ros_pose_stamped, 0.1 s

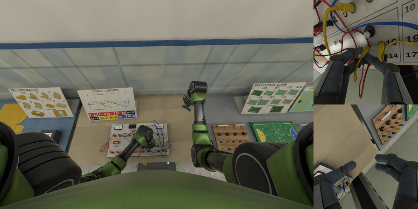R 444 -261 257, -31 -40 -86, -41 -76 50, 39, tips 0 -29 130, 12 28 131, -12 28 131. L 242 99 72, -8 39 -92, -42 -85 -32, 0, tips 0 5 142, 12 -14 147, -12 1 142. Base. Head 0 62. Camera 95 0 1024, 47 0 -88, 0 -100 0
right_pose: {position: {x: 0.4445, y: -0.2608, z: 0.2566}, orientation: {x: 0.933, y: -0.247, z: -0.101, w: 0.241}}
right_gripper: {position: 0.0395}
right_thumb: {thumb_x: 0.0000, thumb_y: -0.0289, thumb_z: 0.1296}
right_index: {index_x: 0.0115, index_y: 0.0276, index_z: 0.1306}
right_middle: {middle_x: -0.0115, middle_y: 0.0276, middle_z: 0.1309}
left_pose: {position: {x: 0.2415, y: 0.0987, z: 0.0722}, orientation: {x: -0.957, y: 0.205, z: 0.082, w: 0.187}}
left_gripper: {position: 0.0000}
left_thumb: {thumb_x: 0.0000, thumb_y: 0.0047, thumb_z: 0.1416}
left_index: {index_x: 0.0115, index_y: -0.0140, index_z: 0.1470}
left_middle: {middle_x: -0.0115, middle_y: 0.0014, middle_z: 0.1421}
base: {forward: 0.0000, left: 0.0000, turn_left: 0.000}
head: {pan: 0.000, tilt: 1.082}

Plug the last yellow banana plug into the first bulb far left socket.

right_pose: {position: {x: 0.4445, y: -0.2607, z: 0.2569}, orientation: {x: 0.933, y: -0.247, z: -0.101, w: 0.242}}
right_gripper: {position: 0.0394}
right_thumb: {thumb_x: 0.0000, thumb_y: -0.0290, thumb_z: 0.1295}
right_index: {index_x: 0.0115, index_y: 0.0276, index_z: 0.1305}
right_middle: {middle_x: -0.0115, middle_y: 0.0278, middle_z: 0.1308}
left_pose: {position: {x: 0.2416, y: 0.0997, z: 0.0810}, orientation: {x: -0.957, y: 0.205, z: 0.085, w: 0.186}}
left_thumb: {thumb_x: 0.0000, thumb_y: -0.0156, thumb_z: 0.1291}
left_index: {index_x: 0.0115, index_y: 0.0121, index_z: 0.1346}
left_middle: {middle_x: -0.0115, middle_y: 0.0128, middle_z: 0.1355}
base: {forward: 0.0000, left: -0.0002, turn_left: 0.000}
